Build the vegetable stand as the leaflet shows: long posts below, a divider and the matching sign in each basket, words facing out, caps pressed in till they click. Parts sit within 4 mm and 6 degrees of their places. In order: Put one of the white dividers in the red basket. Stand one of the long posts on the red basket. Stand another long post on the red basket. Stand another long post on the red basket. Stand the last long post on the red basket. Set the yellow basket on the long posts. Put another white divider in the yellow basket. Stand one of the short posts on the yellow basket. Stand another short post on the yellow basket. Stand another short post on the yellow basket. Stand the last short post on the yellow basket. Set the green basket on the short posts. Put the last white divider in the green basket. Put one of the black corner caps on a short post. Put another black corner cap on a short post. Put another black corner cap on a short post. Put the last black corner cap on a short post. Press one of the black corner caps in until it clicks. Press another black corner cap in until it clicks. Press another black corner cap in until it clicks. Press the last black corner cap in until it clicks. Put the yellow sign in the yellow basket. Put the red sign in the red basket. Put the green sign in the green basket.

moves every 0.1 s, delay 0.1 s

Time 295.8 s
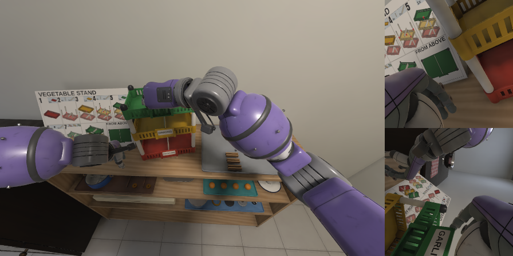C542 R475552344478545587403492479047t515508624i515595626m506545563r489543556e566570287 L430611327500600500548500413026t515474624i523432625m506433626r490460566e380536270 E511542

R501501505503500501500
R501501506
R500501506501500500500
R499502505
R499502503499500500500
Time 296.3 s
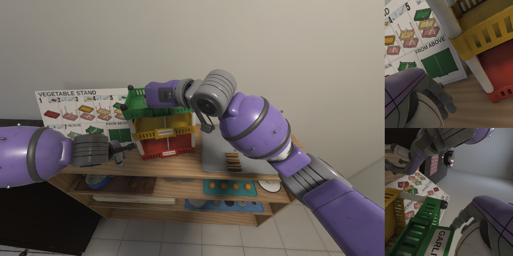C542 R475552347477542588403492479047t515508624i515595626m506545563r489543556e566571287 L430611327500600500548500413026t515474624i523432625m506433626r490460566e380536270 E511542

R500502502498500499500
R500502501497500499500t499511500
R501501501
R502500502498500500500
R502501502496500498500
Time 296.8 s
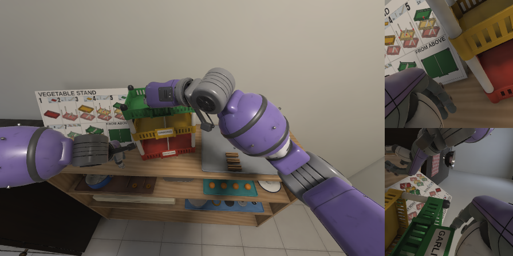C542 R475553348478546586403492479047t514508625i515595626m506545563r489543556e566570288 L430611327500600500548500413026t515474624i523432625m506433626r490460566e380536270 E511542

R500502502495501496500
R498503502494501494500
R497503503492500494500
R497503503492500495500
R497503503492500496500
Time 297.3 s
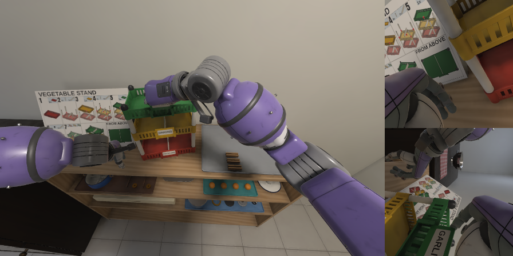C542 R474555349483557580402498480046t514508625i515595626m506545563r489543556e563564291 L430611327500600500548500413026t515474624i523432625m506433626r490460566e380536270 E511542

R498505503492500498500
R499505502494500499500
R500505501
R500505500
R500506499
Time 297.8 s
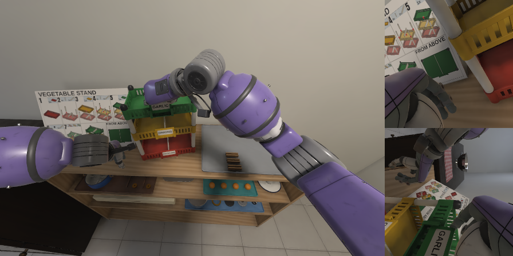C542 R474558349484564575402499480047t514508625i515595626m506545563r489543556e561562292 L430611327500600500548500413026t515474624i523432625m506433626r490460566e380536270 E511542

R500506499t502511500i501491502
R500505500
R500503500t501512499i500489501
hold
hold
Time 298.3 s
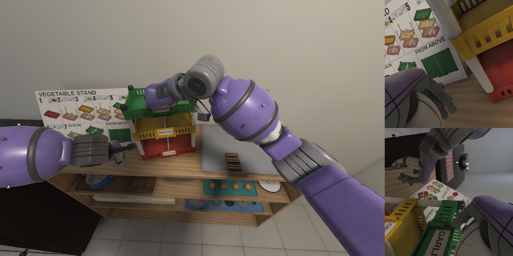C542 R474560349484564575402499480046t514509625i515595626m506545563r489543556e562564292 L430611327500600500548500413026t515474624i523432625m506433626r490460566e380536270 E511542

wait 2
Rt501506500i500495501
R500499500t500499500i500499500
Ri500501500
Rt500498500i500501500
Rt500498500i500502500
Rt500497500i500502500
Ri500502500
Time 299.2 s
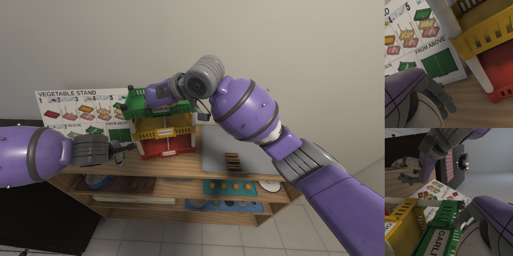C542 R474560349484564575402499480051t514505624i515598626m506545563r489543556e562563292 L430611327500600500548500413026t515474624i523432625m506433626r490460566e380536270 E511542

Rt500492500i500502500m500499505r500498504
Rm500498507r500499505
R500499499t501494500i501499500m500498508r500500506
R502496491i500498500m500500506r501499506
R506494483i500498500m500501504
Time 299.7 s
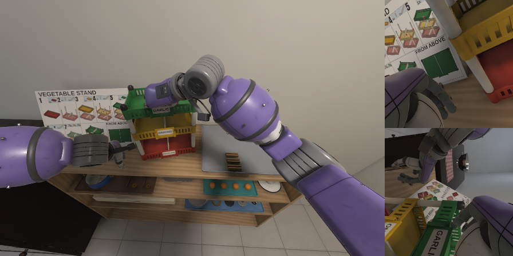C542 R474559348484564575402499480059t515497624i515598626m506542571r490542562e562563292 L430611327500600500548500413026t515474624i523432625m506433626r490460566e380536270 E511542

R518498483m500501503r501499503
R531505490
R543513498r500500501
R548517504
R551520508
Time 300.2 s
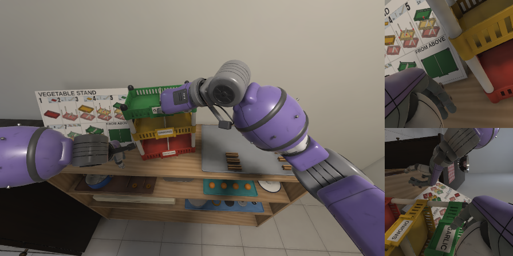C542 R491563344484564575402499480059t515497624i515597626m506543574r490540566e577568284 L430611327500600500548500413026t515474624i523432625m506433626r490460566e380536270 E511542

R549519509
R551520509
R550520509
R550521510
R550521510
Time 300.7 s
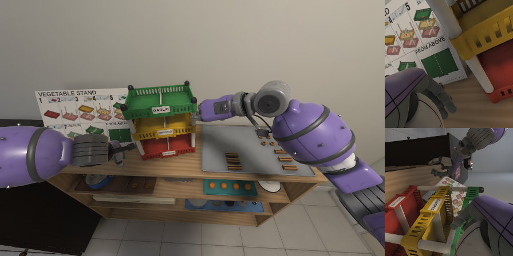C542 R518573348484564575402499480059t515497624i515597626m506543574r490540566e594571271 L430611327500600500548500413026t515474624i523432625m506433626r490460566e380536270 E511542

R550520510
R550521509
R547520509
R540516508
R532513506
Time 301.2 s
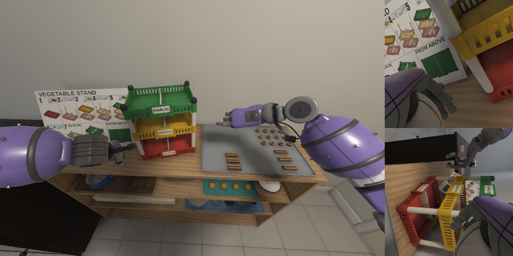C542 R544584353484564575402499480059t515497624i515597626m506543574r490540566e602572261 L430611327500600500548500413026t515474624i523432625m506433626r490460566e380536270 E511542

R522510504
R511504502
hold
hold
hold
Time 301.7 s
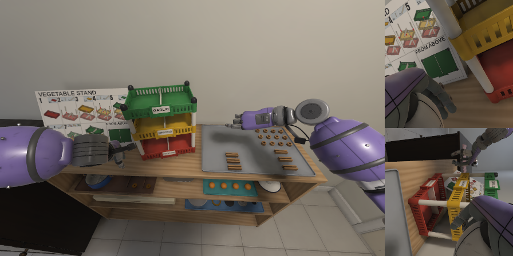C542 R548586354484564575402499480059t515497624i515597626m506543574r490540566e604572259 L430611327500600500548500413026t515474624i523432625m506433626r490460566e380536270 E511542

hold
hold
hold
hold
hold
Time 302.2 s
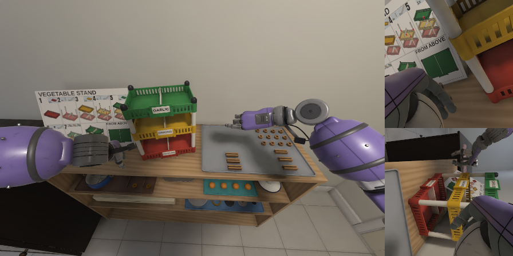C542 R548586354484564575402499480059t515497624i515597626m506543574r490540566e604572259 L430611327500600500548500413026t515474624i523432625m506433626r490460566e380536270 E511542

hold
hold
hold
hold
hold
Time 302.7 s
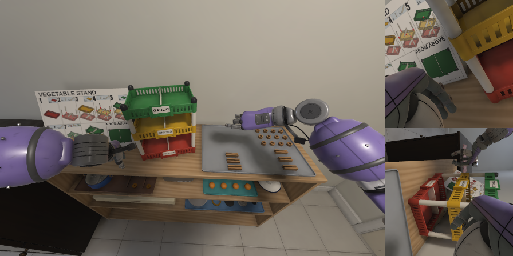C542 R548586354484564575402499480059t515497624i515597626m506543574r490540566e604572259 L430611327500600500548500413026t515474624i523432625m506433626r490460566e380536270 E511542

done
